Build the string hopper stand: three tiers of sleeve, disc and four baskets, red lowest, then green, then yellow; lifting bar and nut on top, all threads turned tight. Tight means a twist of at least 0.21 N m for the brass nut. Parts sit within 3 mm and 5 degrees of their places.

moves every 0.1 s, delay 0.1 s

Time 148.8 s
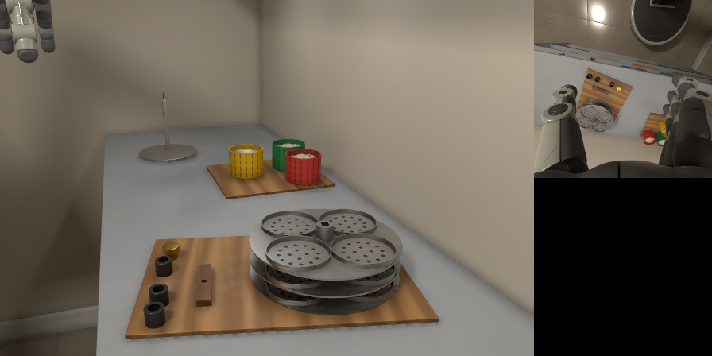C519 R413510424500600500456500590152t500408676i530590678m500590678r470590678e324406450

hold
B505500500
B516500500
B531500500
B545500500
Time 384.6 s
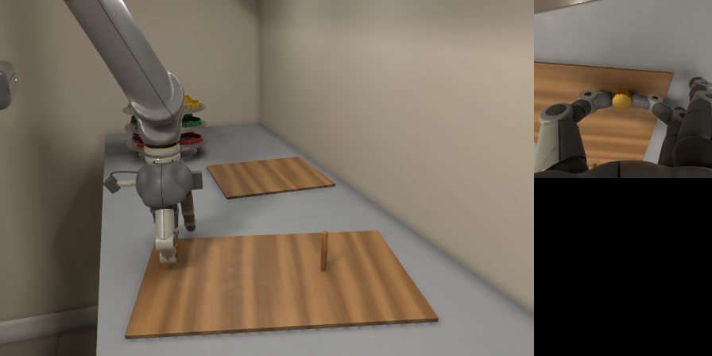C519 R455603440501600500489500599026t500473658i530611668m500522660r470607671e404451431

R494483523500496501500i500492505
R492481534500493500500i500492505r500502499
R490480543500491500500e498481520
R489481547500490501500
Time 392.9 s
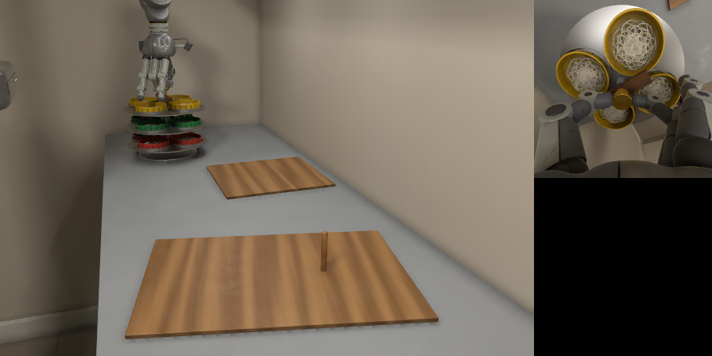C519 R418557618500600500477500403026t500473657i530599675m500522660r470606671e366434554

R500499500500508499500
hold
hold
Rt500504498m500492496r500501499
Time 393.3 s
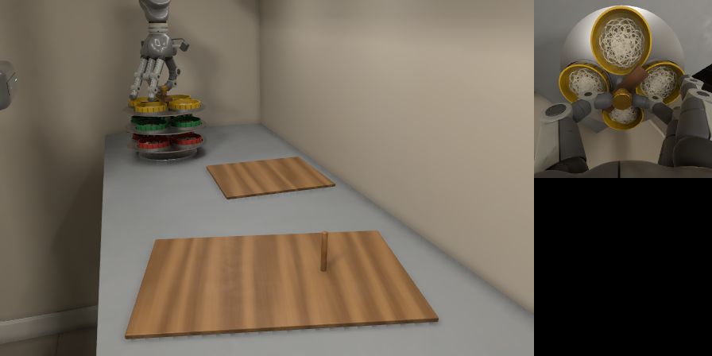C519 R418557619500600500458500409026t500473657i530599675m500522660r470606671e364434555

Rt500501499m500498499r500501500
Rt500499500m500501500
Rt500498500m500502500r500501499
Rt500496500m500503500
R500499500500498500500t500494500i500503498m500506500r500502499
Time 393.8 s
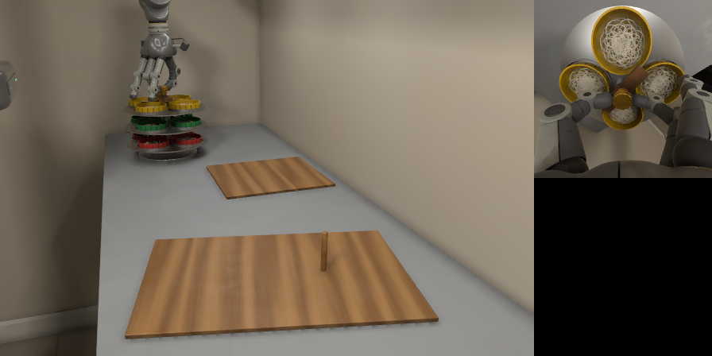C519 R418557619500600500459500409030t500471658i530599675m500524661r470606671e364434555

R500499499500486501500i500514491m500506499r500510493
R500500499500473501500t500498500i500519487r500513491
R501501500500459500500i500519487m500502500r500513490
R501500500500448500500i500513490
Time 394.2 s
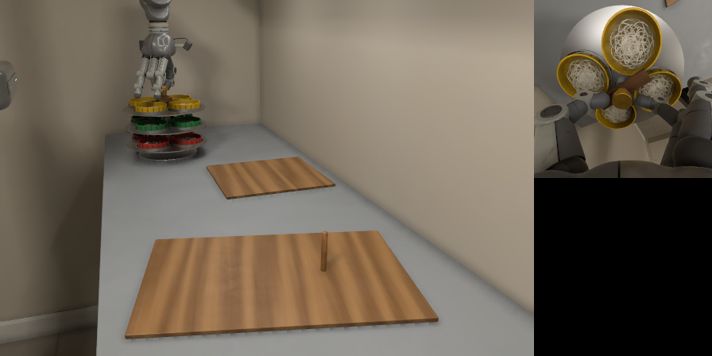C519 R418557618500600500487500401040t500467657i530613666m500530660r470616664e366434554

R500500500500445500500i500508494r500505496
R500500500500445500500r500504496
R500499500500445500500m500499500
R501499500500446501500i500501499r500504497
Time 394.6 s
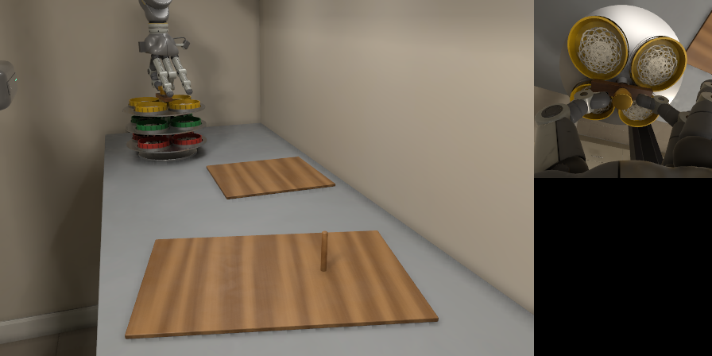C519 R418557619501600499566499425040t500467657i530624658m500531660r470621660e372433550

R501500500500446501500r500503497
R500500500500446500500r500504496
R500500500500446500500r500502498
R499500500500446500500r500501499
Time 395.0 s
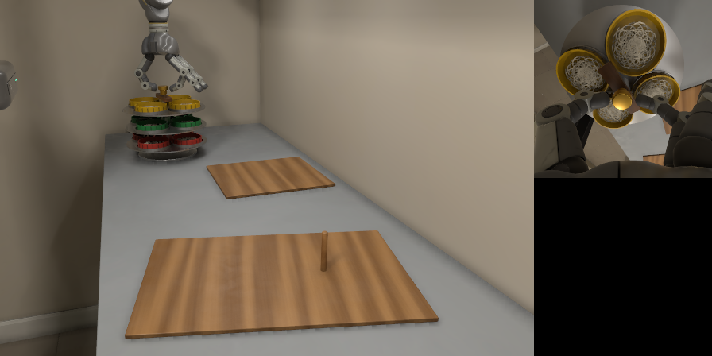C519 R418557619501600500600499499039t500467657i530624657m500530660r470624657e379433546

R500500500500446500500e518502490
R500500500500446501500
R500500500500447501500
R500500500500448500500
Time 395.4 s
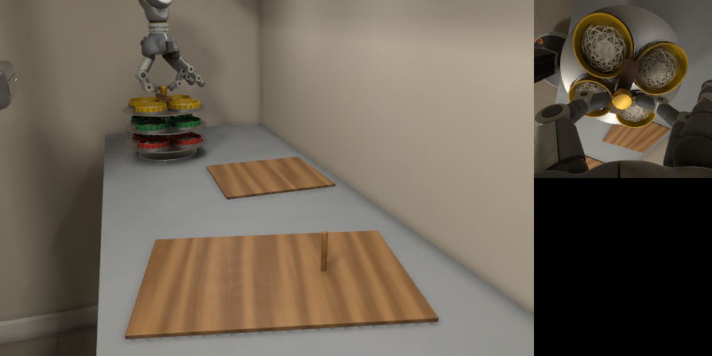C519 R418557619500600500567500574039t500467657i530625657m500530660r470625657e386434542

R499500500500448500500
R499500500500449500500
R500500499500449500500
R500500499500448500500
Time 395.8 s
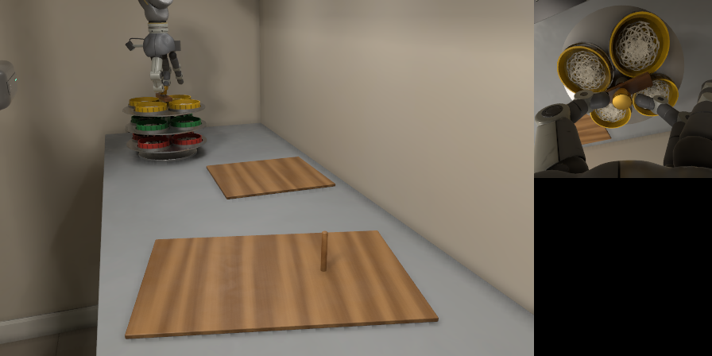C519 R418557619501600500494500600039t500467657i530625657m500530660r470625657e392435539

R500500500500448500500
R500500500500449500500
R500500500500449500500
R500500499500449500500
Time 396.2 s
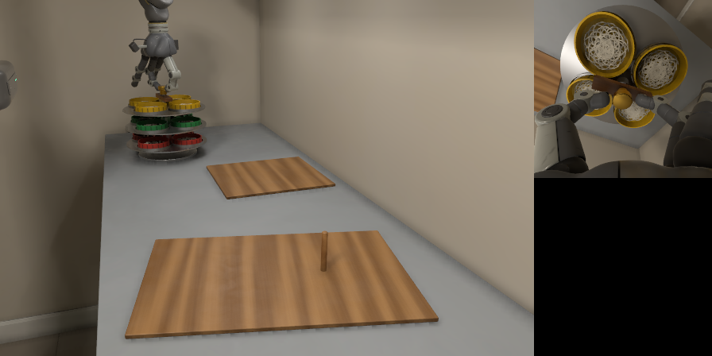C519 R418557619500600501424500565039t500467657i530625657m500530660r470625657e397438536

R500500499500450500500
R500500500499454500500e515510493
R500500500500462500500
R501500500500474500500
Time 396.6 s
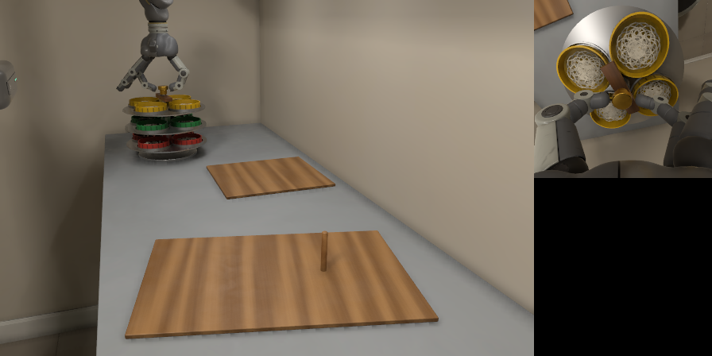C519 R418557619500600500400500496039t500467657i530625657m500530660r470625657e403441533

R500500499500488500500
R499500500500497500500
hold
hold
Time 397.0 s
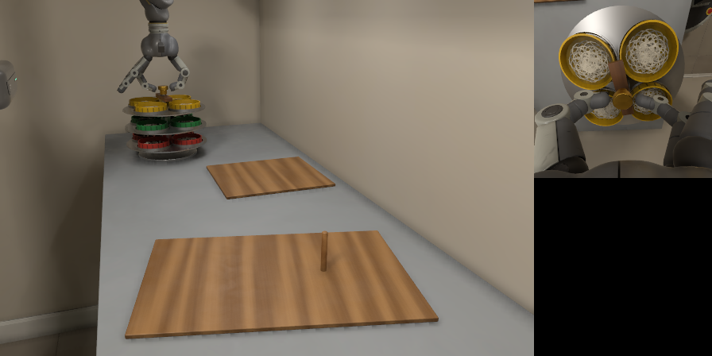C519 R418557619500600500402500479039t500467657i530625657m500530660r470625657e405442532

R499500500t500505501m500495500
R498500500
Rt500505500m500495500
Rt500504500m500495500
R500500500t500498500m500495500
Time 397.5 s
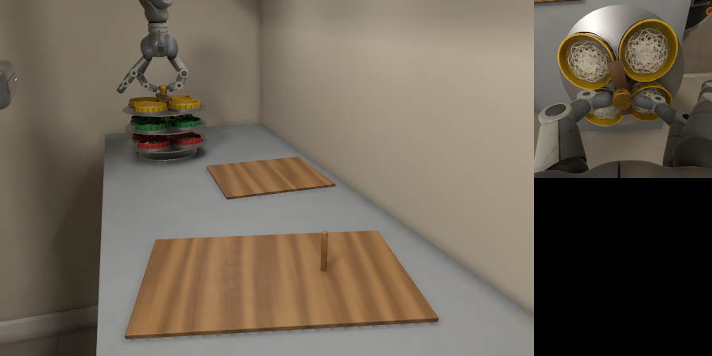C519 R417557619500600500402500479031t500471658i530625657m500525660r470625657e404442532

Rm500495500
Rt500501499i500499501m500497499r500499501
R500500500500502500500t500505498i500495505m500494497r500494505
R501500500500513500500t500508497i500493506m500491495r500493506
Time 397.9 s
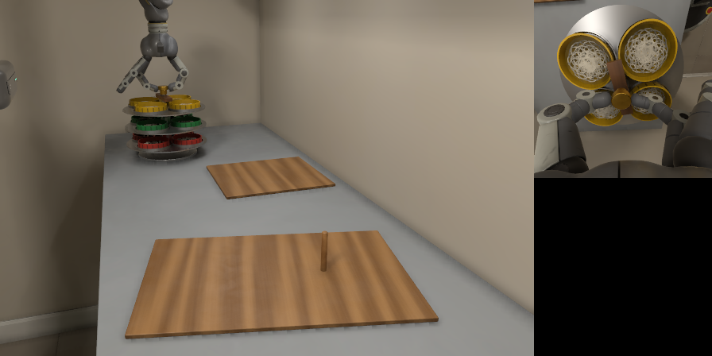C519 R417557619500600500402500479029t500470658i530625657m500522661r470624657e405442532

R500500500500526500500i500493506m500490495r500492506
R500500500500538500500t500508497i500491507m500489495r500492506
R500500500499546500500t500508497i500493505r500492506
R500499500499550500500i500494504m500489495r500492505
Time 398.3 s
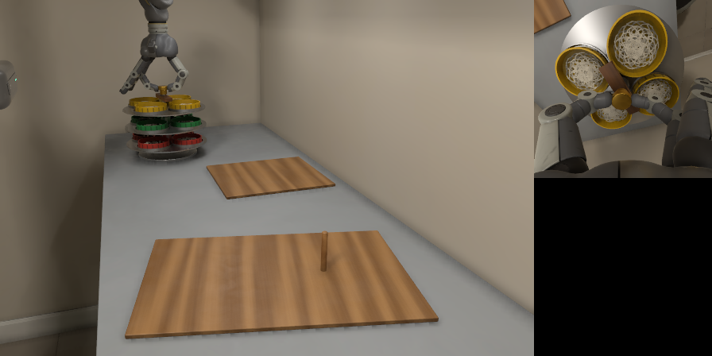C519 R417557619500600500401500516026t500472658i530615666m500521660r470616664e402441533

R500499500500550500500r500492505
R500500499500551500500r500492505e491495503
R500500499500552500500i500503498r500492505
R500500499500552500500r500492505
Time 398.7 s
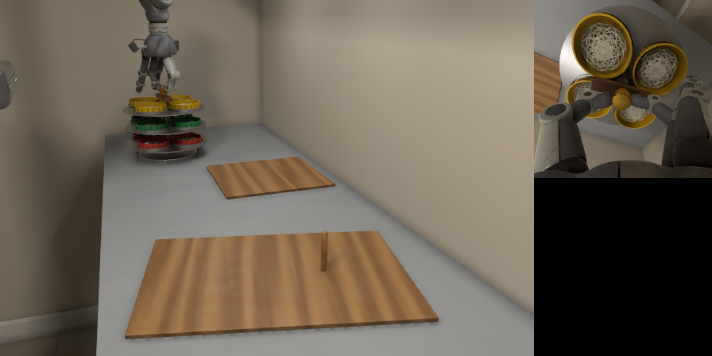C519 R418557619500600500441500581026t500473658i530604673m500521660r470606670e398438536

R499500499500552500500r500492504
R499500499500552500500
R499500499500552500500
R499500499500553500500m500488495r500497501
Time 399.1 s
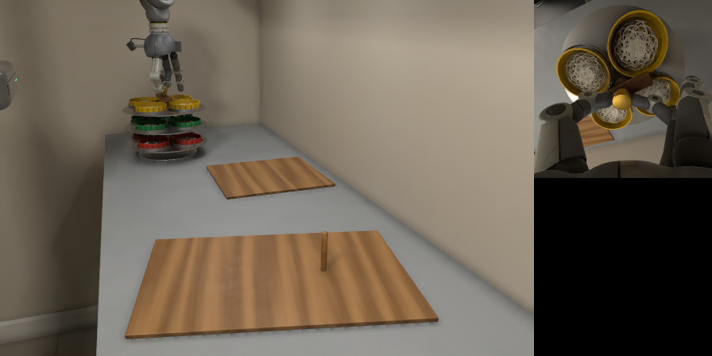C519 R418557619499600500518500598026t500473658i530605672m500522660r470597675e392436539

R499500499500553500500
R499500499500552500500
R499500499500552500500e488497506
R498500499500553500500
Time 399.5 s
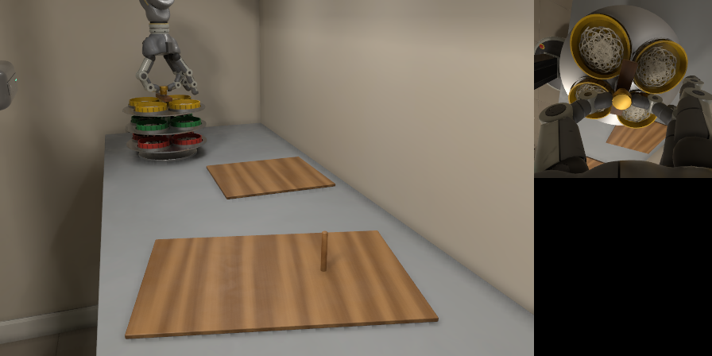C519 R418557619500600500584500555026t500473658i530605672m500522660r470594676e386434542

R498500500499554500500
R498500500499554500500
R498500500500555500500
R499500500500555500500
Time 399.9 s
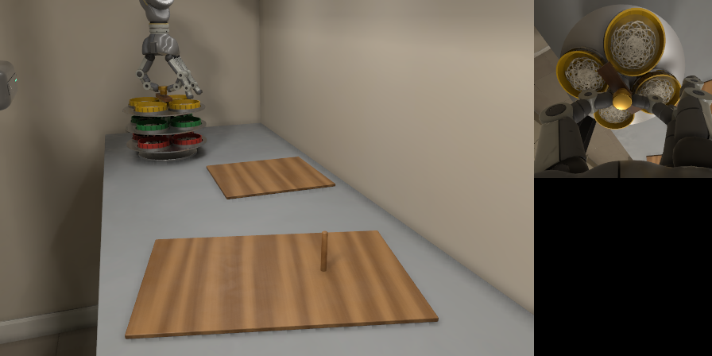C519 R418557619500600500597500475026t500473658i530605672m500522660r470594676e380433546

R499500500500555500500
R498500500500555499500
R499500500500555499500e486500508
R499500501500555500500
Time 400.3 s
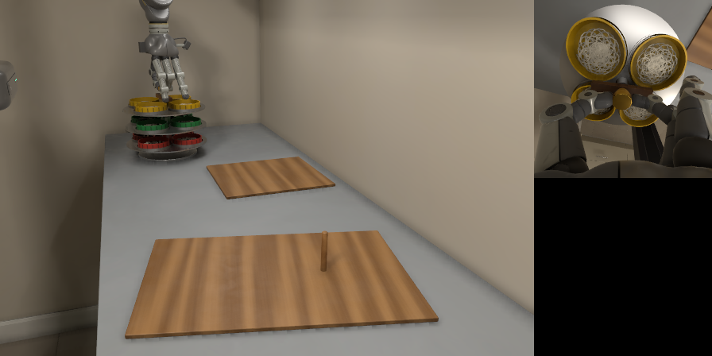C519 R418557618500600500545500411025t500473658i530605672m500522660r470594676e373433550

R499500500500554500500
R499500500500552500500
R499500501500543500500
R500500500500531500500
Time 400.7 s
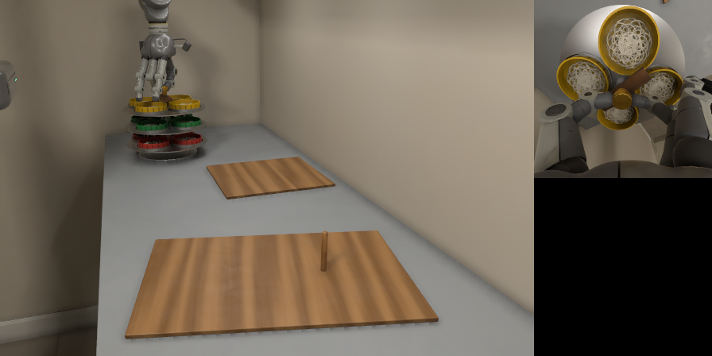C519 R418557619500600500464500407026t500473658i530605672m500522660r470594676e366434554

R500500500500516500500
hold
hold
R500499500500500500500t500505498i500502499m500491496
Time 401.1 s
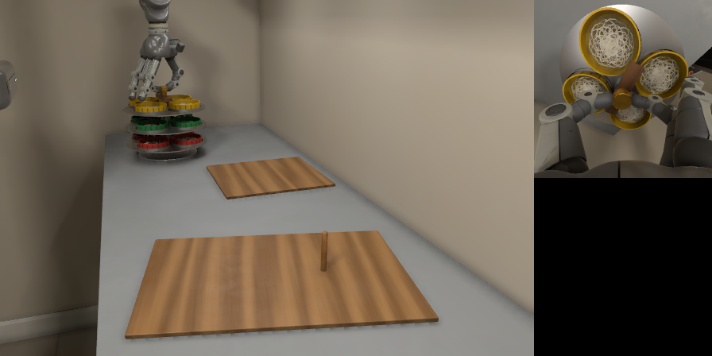C519 R417557619500600500438500421025t500473658i530605672m500522660r470594676e364434555

Rt500501499i500501500m500497499
R500499500t500499500m500501500
Rt500498500m500502500
Rt500497500m500503500
R500500500500498500500t500495500i500501499m500505499r500502499
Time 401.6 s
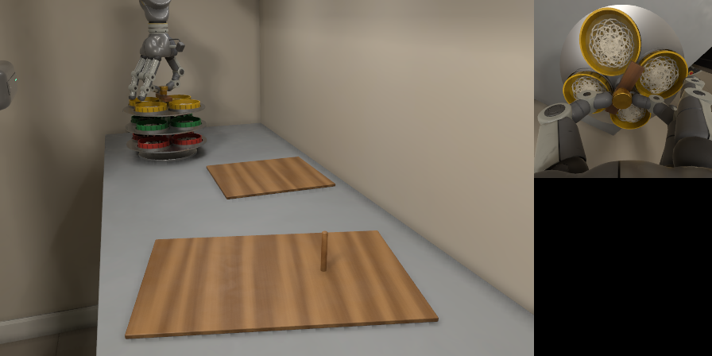C519 R417557619500600500438500422030t500471658i530605672m500524660r470594676e364434555

R500500500500487500500t500495500i500508494m500506500r500515492
R500500499499473500500t500498500i500510493r500520489
R500500499500460500500i500518486r500520488
R501500499500450500500m500501500r500516488
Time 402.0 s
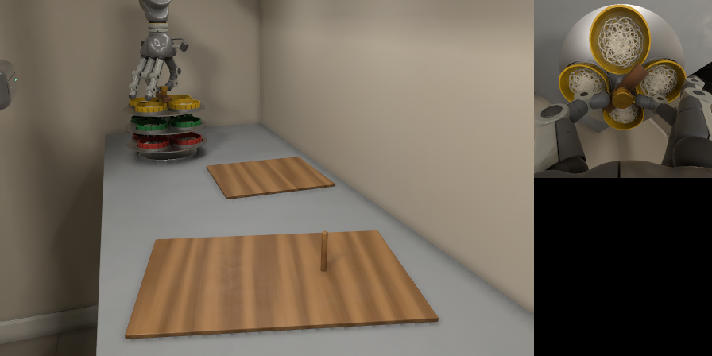C519 R417557619500600499463499407039t500467658i530609670m500530660r470610668e365434554

R501499500500446500500i500510492r500511491
R501499500500445500500i500506495r500508494
R500500500501445500500i500504497
R500500500500445500500i500505496
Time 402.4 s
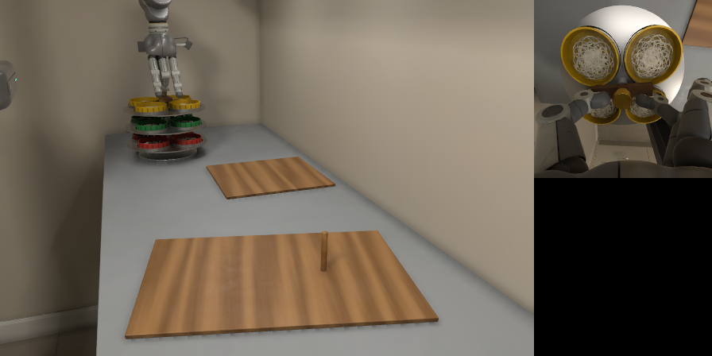C519 R418557619501600500544499410039t500468658i530617664m500530660r470624657e372433550

R500500500500445500500i500505496e519500490
R500500500500446501500i500505495
R501500500500446501500i500504496
R500500500500445500500i500504496
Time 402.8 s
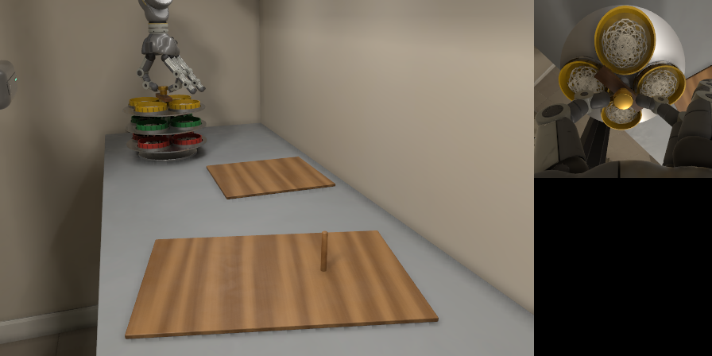C519 R418557619500600500597500474039t500468658i530621660m500530660r470624657e379433546

R499500500500446500500
R499500500500448500500
R500500500500448501500
R500500500500448501500
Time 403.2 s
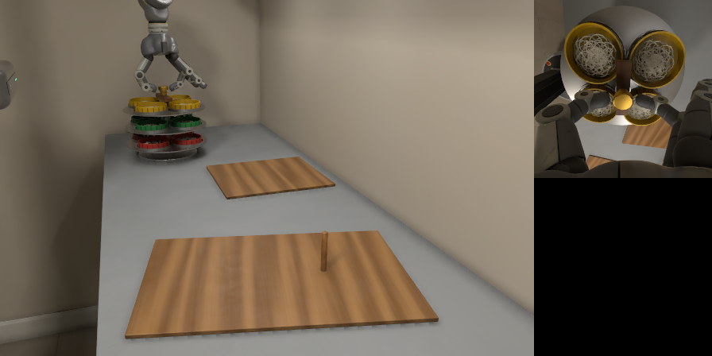C519 R418557619500600500584500554039t500468658i530621660m500530660r470624657e385434543

R500500501500448500500i500505496
R500499500500448500500
R500499500500448500500
R500500500500448500500i500501499
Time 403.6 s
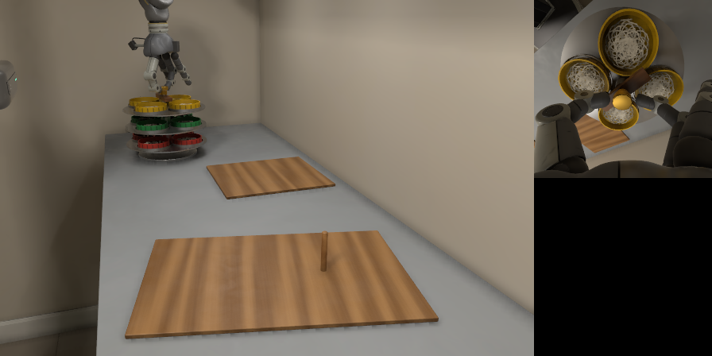C519 R418557619500600500519500598039t500468658i530625657m500530660r470624657e391435539

R499501500500448500500
R499500500500448500500e514507492
R500500499500448500500
R501500499500449500500
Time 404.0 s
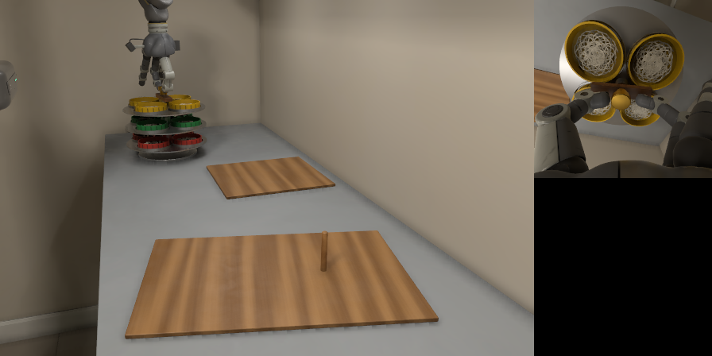C519 R417557619500600500441500581039t500468658i530625656m500530660r470624657e397438536

R500500500500450500500
R499500500500451500500
R499500499500452500500
R500500499500459500500
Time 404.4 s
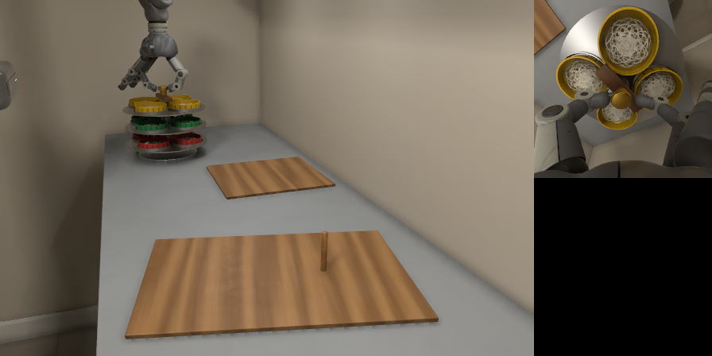C519 R417557619500600500401500517039t500468658i530625656m500530660r470624657e402441534

R500500500500470500500
R500500500500484500500
hold
hold
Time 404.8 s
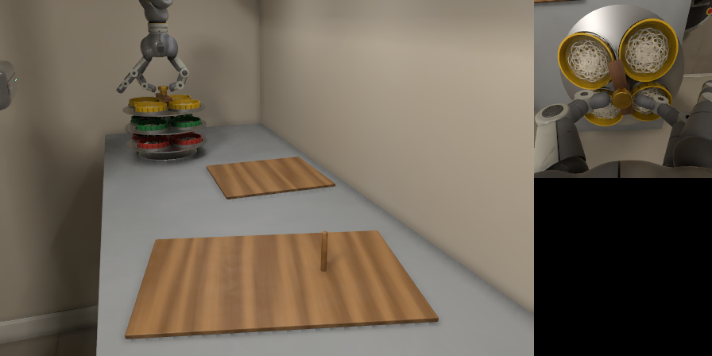C519 R417557619500600500402500479039t500468658i530625656m500530660r470624657e404442532

Rt500501500m500499500
R500501500t500505500m500495500
hold
Rt500505500m500495500
Rt500499500m500495500
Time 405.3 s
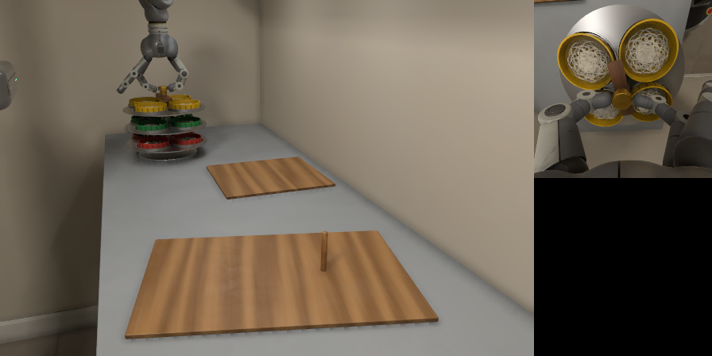C519 R417557619500600500402500479032t500471658i530625656m500526660r470624657e404442532

Rm500495500
Rm500499500
Rt500502499i500498502m500497498r500499500
R501500500500502500500t500506498i500494505m500493496r500496504
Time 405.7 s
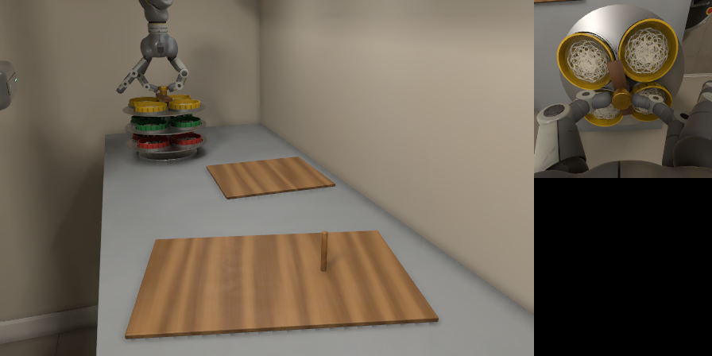C519 R417557619500600500402500479030t500470658i530625656m500523660r470624657e404442532

R501500500500513500500t500508497i500493506m500489494r500492507
R500500500500526500500i500493506m500490495r500491507
R500500500500538500500t500507498i500492506m500488496r500491507
R500499500500547500500i500492506r500493505e493496504
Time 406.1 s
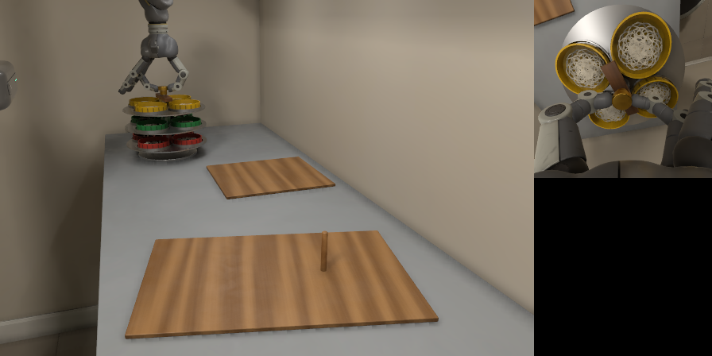C519 R417558619500600500400500508026t500472657i530618663m500522659r470615665e403442533

R500499500500550500500i500492506r500494504
R500500500500550500500i500492505m500489495r500497502
R500500500500550500500i500492505r500496502
R500500499500551500500i500495503r500496502
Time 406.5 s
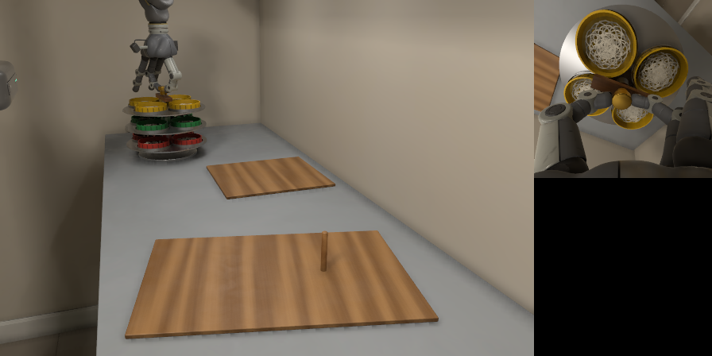C519 R418557619500600500433500575026t500472658i530608670m500522660r470609670e399439535

R500500499500552500500i500495503r500496502
R500500499500552500500i500495502r500494503
R500500499500552500500
R499500499500553500500i500497501r500494503
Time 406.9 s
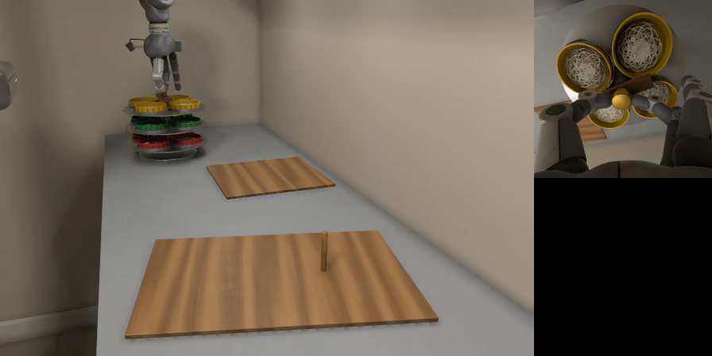C519 R418557619500600500507500600026t500473658i530601674m500522660r470602673e394437538

R499500499500553500500i500495502r500495502
R499500499500552500500
R499500499500552500500i500496502r500496502e490496505
R499500499500552500500
